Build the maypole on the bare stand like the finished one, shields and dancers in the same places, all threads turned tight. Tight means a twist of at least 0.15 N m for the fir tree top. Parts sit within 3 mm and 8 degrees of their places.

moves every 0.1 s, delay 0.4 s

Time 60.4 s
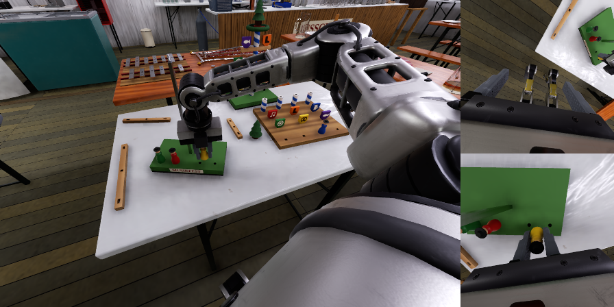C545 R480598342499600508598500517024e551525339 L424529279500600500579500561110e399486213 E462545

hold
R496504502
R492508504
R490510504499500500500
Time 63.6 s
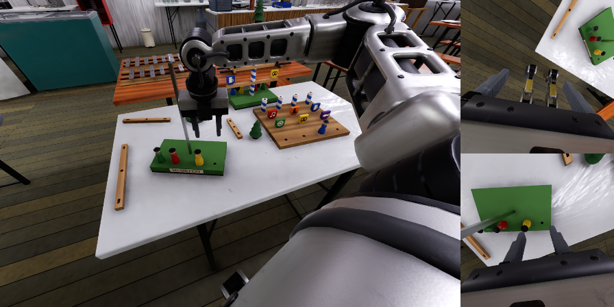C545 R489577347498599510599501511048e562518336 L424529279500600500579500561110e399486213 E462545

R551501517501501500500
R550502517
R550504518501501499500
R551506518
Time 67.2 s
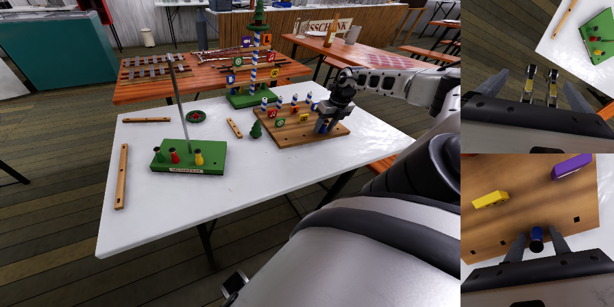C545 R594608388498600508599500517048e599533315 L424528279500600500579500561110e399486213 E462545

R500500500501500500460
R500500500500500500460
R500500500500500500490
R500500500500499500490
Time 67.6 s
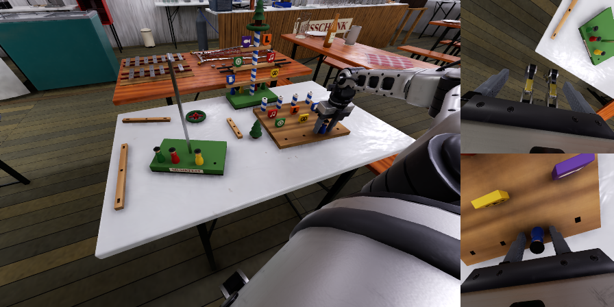C545 R594608388499600509599500517043e599533314 L424528279500600500579500561110e399486213 E462545

R500500500500500500490
hold
hold
hold
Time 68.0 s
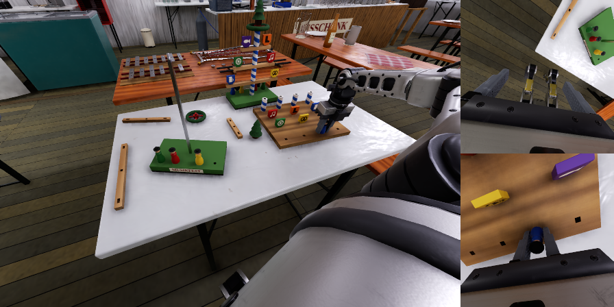C545 R594608388498600509598500518024e599533314 L424528279500600500579500561110e399486213 E462545

hold
R500493500
R500486500
R498480499500499500500
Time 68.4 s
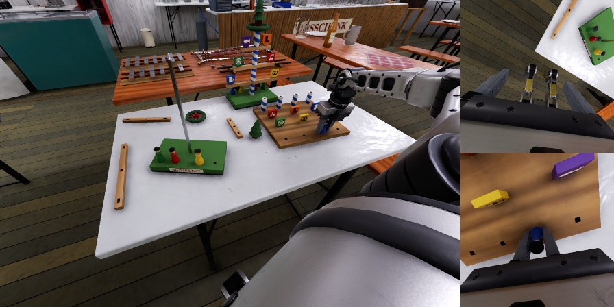C545 R594608388499600509599500517024e599533314 L424528279500600500579500561110e399486213 E462545

R494477497
R485482492499498500500
R474491488499496500500
R464497484500495500500
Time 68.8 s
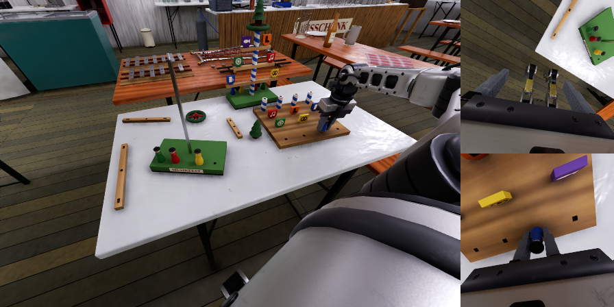C545 R593603388498600509598500518024e601533313 L424528279500600500579500561110e399486213 E462545

R457499480500494500500
R454499478500493500500
R453499479500492500500
R453500478499493501500
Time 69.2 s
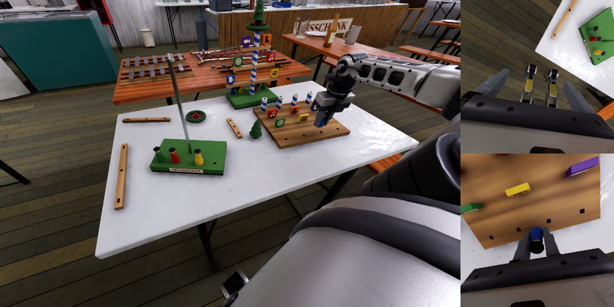C545 R582598383498600509597500523024e603533310 L424528279500600500579500561110e399486213 E462545

R453500478499493501500
R453500479500493500500
R453500479500493500500
R453500479500493501500
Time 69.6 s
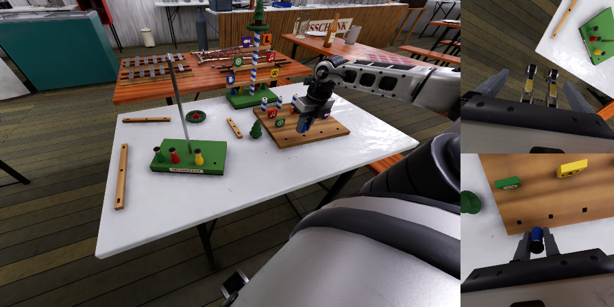C545 R562598374497600509594500534024e603533310 L424528279500600500579500561110e399486213 E462545

R453499478499493501500
R453499478499493500500e480494520 Le500500500
R453500479500493500500
R453499479500493500500
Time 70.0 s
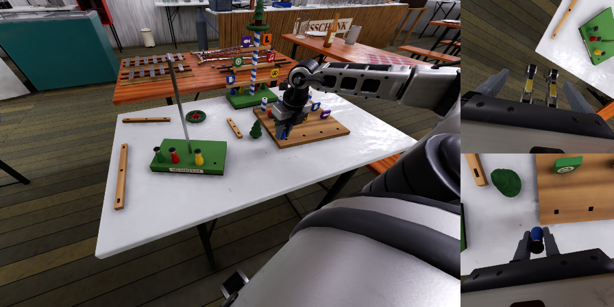C545 R541597364496600508590500544024e599532315 L424528279500600500579500561110e399486213 E462545

R454500478499493500500
R454500479500493501500
R455500479500493501500
R461499482500494500500e468492516
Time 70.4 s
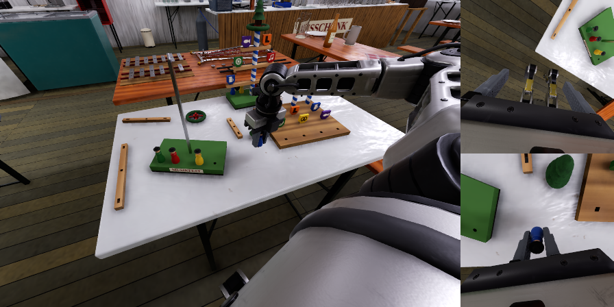C545 R520597354496600507585499553024e588530325 L424528279500600500579500561110e399486213 E462545

R468499485500495500500
R477499490500497500500
R485500493500498500500
R492500496
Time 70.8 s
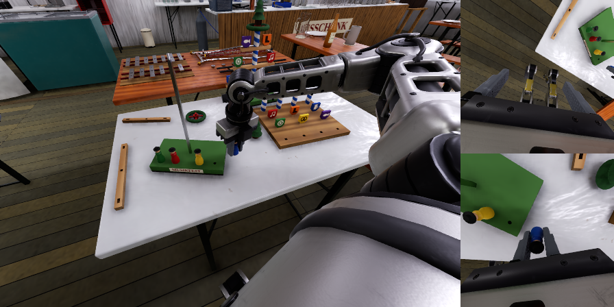C545 R500597345495600507579500562024e573527333 L424528279500600500579500561110e399486213 E462545

R496500498500499501500
R498500500
hold
hold
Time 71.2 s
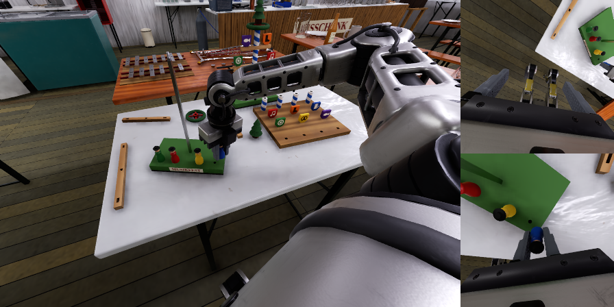C545 R493596342495600507577499564024e566526336 L424527279500600500579500561110e399485213 E462545

hold
hold
R496504502
R492509503500500499500
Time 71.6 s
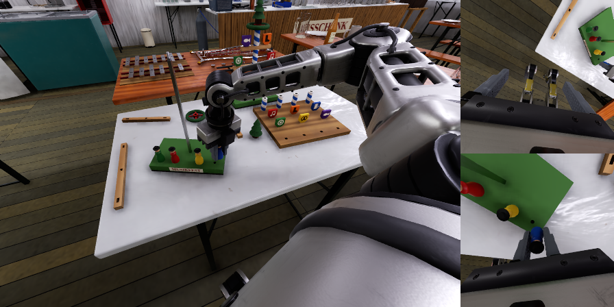C545 R492596341494600507576500565024e566526336 L424527279500600500579500561110e399486213 E462545

R491511503
R492511503499500499500
R495509502
R498508500500500500500
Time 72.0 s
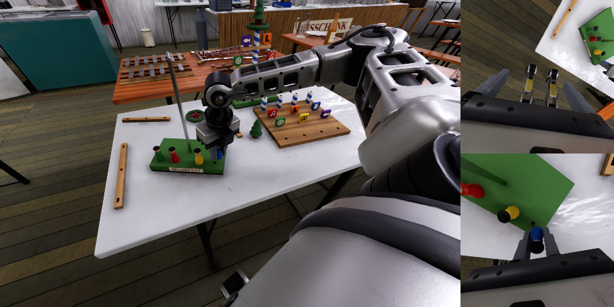C545 R490598342495600507576500565024e563526337 L424527279500600500579500561110e399486213 E462545

R500507500
R500507500
R500506500
R500504500
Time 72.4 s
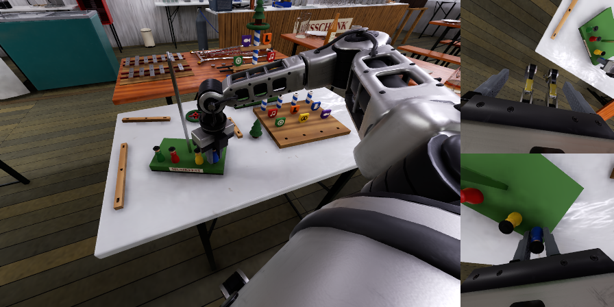C545 R488602343496600506576499565024e560528338 L424527279500600500579500561110e399486213 E462545

hold
hold
R500501500500500500511
R500500500
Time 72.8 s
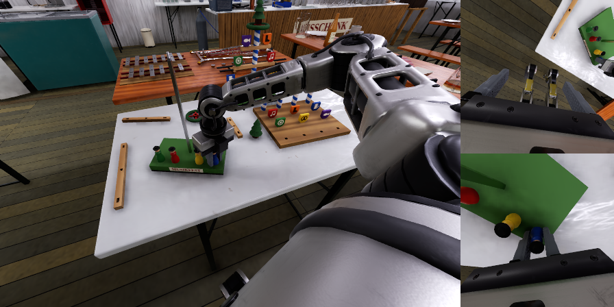C545 R488605343496600506576499565024e560529338 L424527279500600500579500561110e399486213 E462545

hold
hold
hold
hold
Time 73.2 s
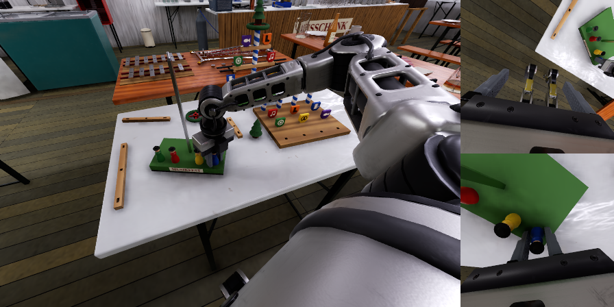C545 R488605343496600506576499565035e560529338 L424527279500600500579500561110e399486213 E462545

R501493500
R501485499
R501473499
R502462500501501501510
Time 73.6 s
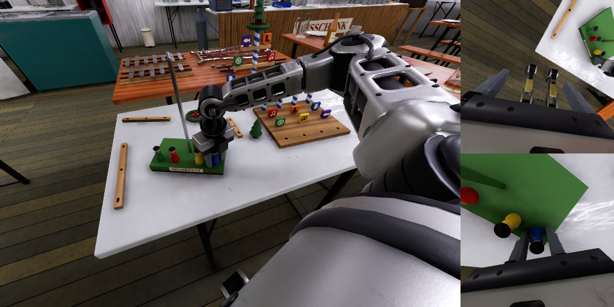C545 R488605343496600506576499565035e560529338 L424527279500600500579500561110e399486213 E462545

R502456506505503503500
R502456512508505506500e515484494
R503462517510506507500
R505471520510506507500
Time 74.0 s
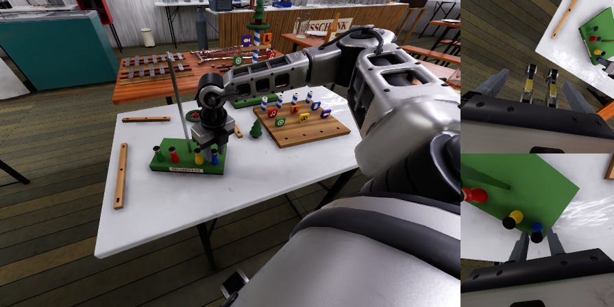C545 R489593343495600507577500564045e563525337 L424527279500600500579500561110e399486213 E462545

R511482528510506507500
R518491536510506507500
R523501541510507506500
R526509542509507505500
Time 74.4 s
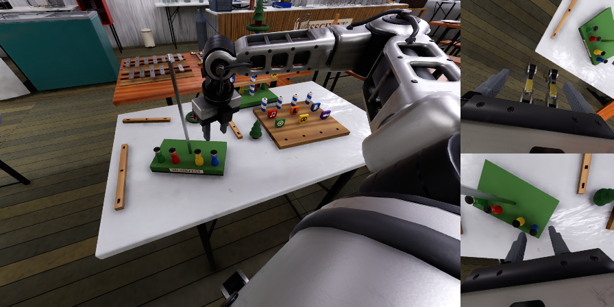C545 R490577350486597521582499558045e570521334 L424528279500600500579500561110e399486213 E462545

R528514542507506504500
R529516541507505503500
R529517541507505503500
R528516541507506503500
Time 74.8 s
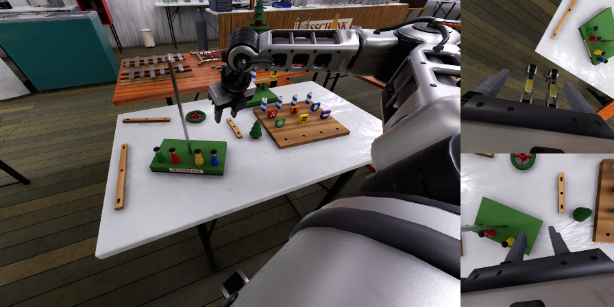C545 R500577367480591537587499549045e581525329 L424528279500600500579500561110e399486213 E462545

R529515541507506503500
R529514541508506503500
R530512541509507504500e504502497 Le500501500
R530511541510508504500
